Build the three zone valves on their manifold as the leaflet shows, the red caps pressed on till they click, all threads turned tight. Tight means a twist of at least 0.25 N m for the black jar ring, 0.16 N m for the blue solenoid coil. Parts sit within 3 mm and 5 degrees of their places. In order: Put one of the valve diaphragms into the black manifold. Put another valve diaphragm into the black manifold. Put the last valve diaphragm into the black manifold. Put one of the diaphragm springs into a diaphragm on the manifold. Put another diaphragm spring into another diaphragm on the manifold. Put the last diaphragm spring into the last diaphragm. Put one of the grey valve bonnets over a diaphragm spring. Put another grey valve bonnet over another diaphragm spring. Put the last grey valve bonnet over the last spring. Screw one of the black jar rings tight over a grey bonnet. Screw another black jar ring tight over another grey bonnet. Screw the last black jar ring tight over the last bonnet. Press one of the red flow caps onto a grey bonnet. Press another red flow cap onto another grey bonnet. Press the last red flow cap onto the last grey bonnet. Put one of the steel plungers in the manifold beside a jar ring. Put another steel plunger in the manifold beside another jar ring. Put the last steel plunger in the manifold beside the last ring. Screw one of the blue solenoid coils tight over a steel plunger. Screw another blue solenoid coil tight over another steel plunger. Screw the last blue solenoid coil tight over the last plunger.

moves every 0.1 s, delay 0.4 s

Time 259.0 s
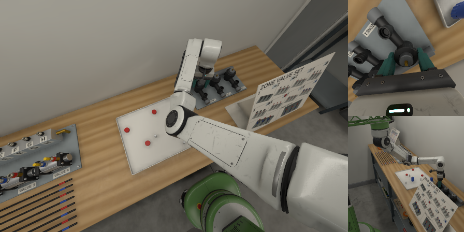C568 R536645356500600500402500518058e505589279 E472568

R500500500500555500500
R500500500500556500500
R500500500500556500500e491483507
R500500500500555500500
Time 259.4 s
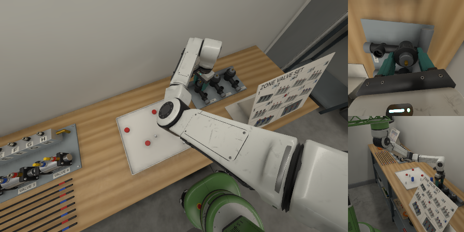C568 R536645356500600500445500583058e500583282 E472568

R500500500500555500500
R500500500500553500500
R500500500500544500500
R500499500500534500500
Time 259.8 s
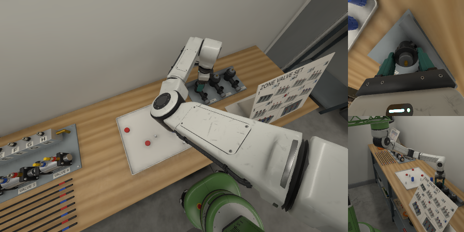C568 R536645356500600500521500598058e496577284 E472568

R500499500500528500500
R500499500500527500500e496491504
R500499500500528500500
R500499500500526500500
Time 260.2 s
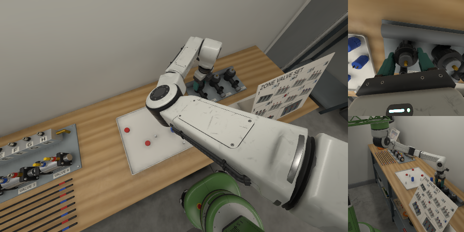C568 R536645356500600500578500562059e494572287 E472568

R500499499500517500500
hold
R500499499500502500500
hold
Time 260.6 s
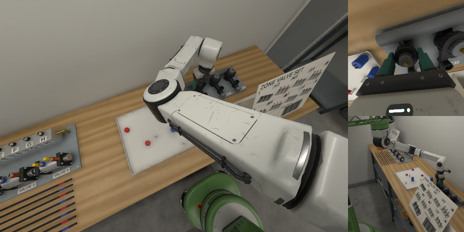C568 R536645356500600500596500529059e493568288 E472568

hold
R500499500500509500500
R500499500500515500500
R500500500500512500500
hold
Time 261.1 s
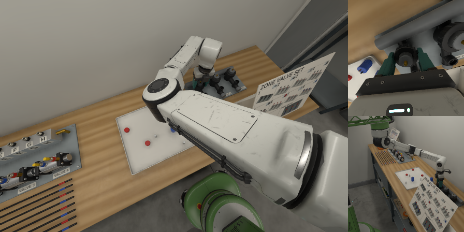C568 R536645356500600500598500519058e492568288 E472568

hold
R500500499500502500512
hold
hold
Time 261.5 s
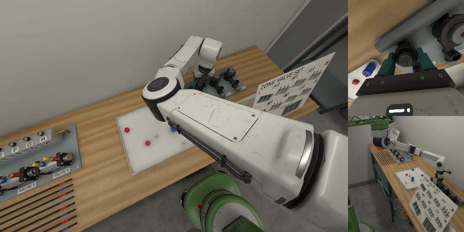C568 R536645356500600500600500507058e492567289 E472568

hold
R500499500
hold
R500497500
R500483500
R498467499
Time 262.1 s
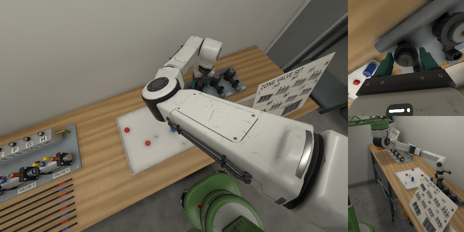C568 R536645356500600500600500505070e492567289 E472568

R488462493500497500500
R476469486500494500495e478483484
R463482479500492500500
R456493474499491500495
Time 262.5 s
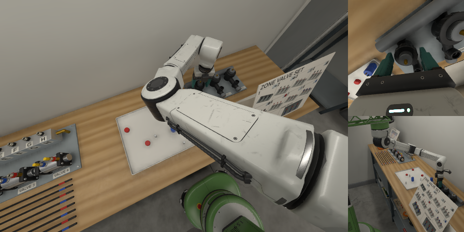C568 R536642356500600500600500505070e491566289 E472568

R452499472499490500500
R452500473500490500495
R452500472500490500500
R452500472500491500495
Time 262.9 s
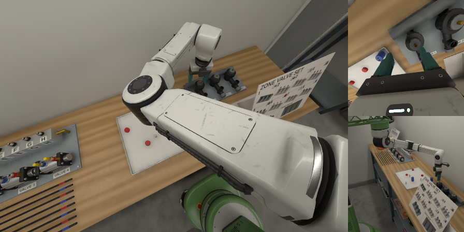C568 R527630351500600501599500512069e482560282 E472568

R451501472499491500500e486495462
R452503472499491500495e489496464
R452507473500490500500e492498465
R453512473500490500495
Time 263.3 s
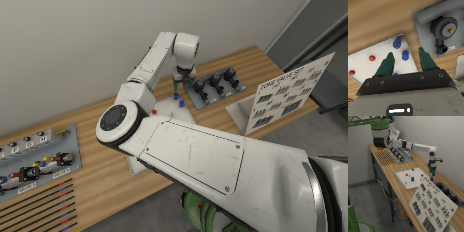C568 R507629340500600501597500526065e473560265 E472568

R456520475500490501500
R462528478500491501495
R474535485500494500500
R486536491500496500496
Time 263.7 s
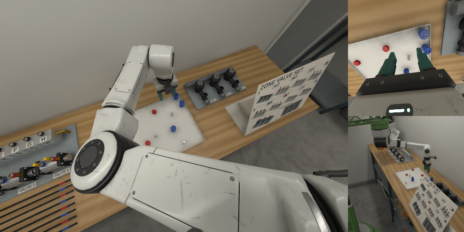C568 R487631328501600500592499539055e469559249 E472568

R495524496
R498508499
hold
hold
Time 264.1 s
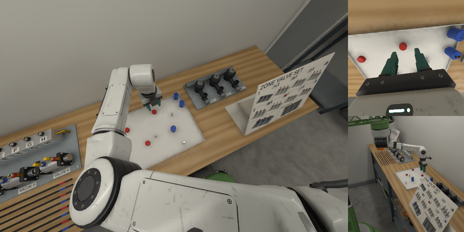C568 R472640320500600500587500549045e469563239 E472568

hold
hold
R500509500
R500517501
R501519501
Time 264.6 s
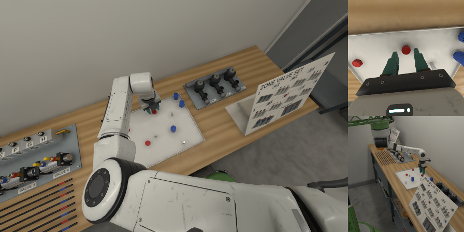C568 R469648318500600500586500551041e471566239 E472568

R501515500
R500509499
hold
R500500500
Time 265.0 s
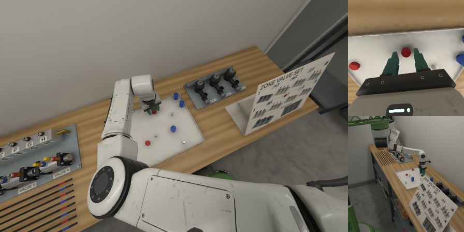C568 R469653319500600500586500551041e472568240 E472568

R501500500500500500460
hold
hold
hold
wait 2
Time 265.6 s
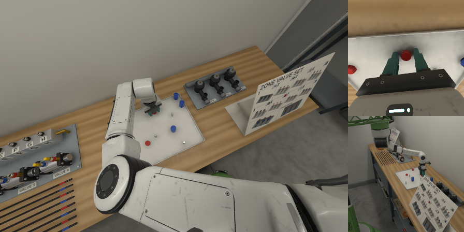C568 R469656319500600500586500551041e473570241 E472568

hold
hold
R500498500
R500490500
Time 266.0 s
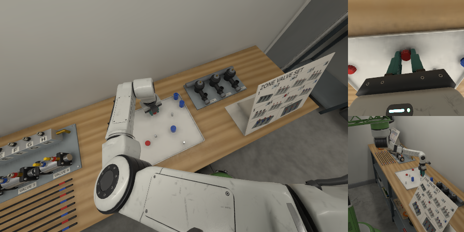C568 R469656319500600500586500551027e473570241 E472568

R500481500
R500474500e492486497
R500473500e491484498
R500482500
hold
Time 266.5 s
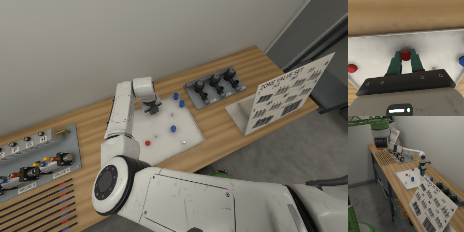C568 R469654319500600500586500551027e473570240 E472568

hold
hold
R507483504
R516467509
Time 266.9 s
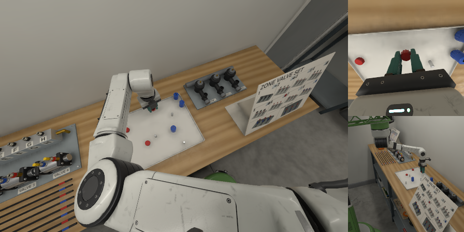C568 R470645319500600500586500551027e470564239 E472568

R530467516
R542478521
R549486525
R550491525
R551495526e509502537
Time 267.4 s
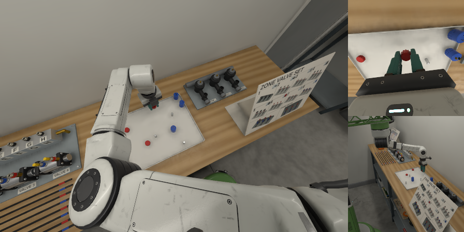C568 R472638320500600501586500551027e468561240 E472568

R551497526
R551499526
R550500526
R550500526
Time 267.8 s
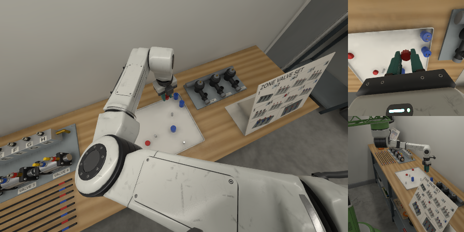C568 R491631330500600500586500551027e470561251 E472568

R551499526
R551499526
R550500526e527500541
R550500526e530498540
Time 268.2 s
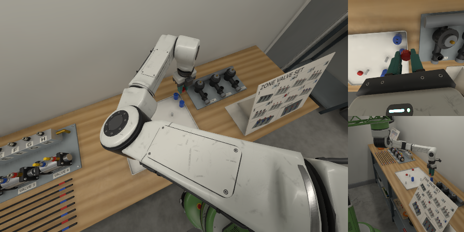C568 R512631341500600500586500551027e476563267 E472568

R550499526e533499538
R551499526e536500536
R551500526e538499535
R550499526e540497533
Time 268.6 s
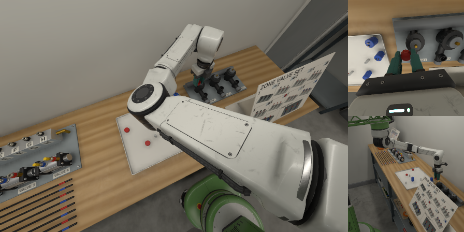C568 R534631351500600500586500551027e487564284 E472568

R550499526e543496531
R550500526e546495529
R550500526e548493527
R546499523
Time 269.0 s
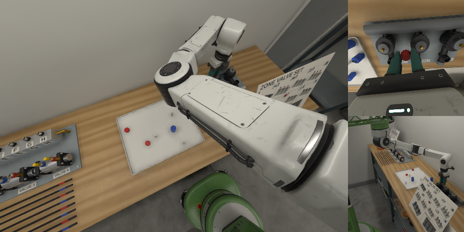C568 R555631362500600499586500551027e502564300 E472568

R539498520
R523499512
hold
hold
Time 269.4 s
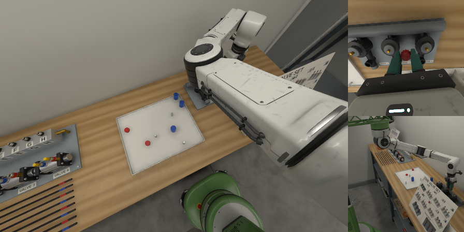C568 R576631373500600499586501551027e521562312 E472568

hold
R500500500
R500502500
R501507500
